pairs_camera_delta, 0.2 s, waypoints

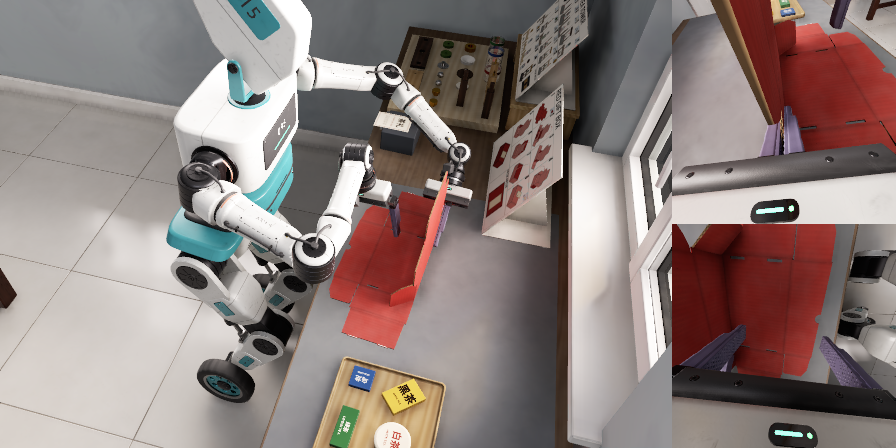R 96 5 1618, 18 63 75, -90 -20 38, 128. L 272 49 1695, -30 95 -10, -94 -27 22, 3. Base. Camera 1298, 2 -68 -74

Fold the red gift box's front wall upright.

R: position x=-3 y=-28 z=+54 rotation rx=-3.6 ry=-3.0 rz=-0.2 grip=-40 | L: position x=+1 y=-2 z=-1 rotation rx=+1.0 ry=+0.3 rz=-0.2 grip=-3 | base forward=+0 left=+0 turn_left=+0.0
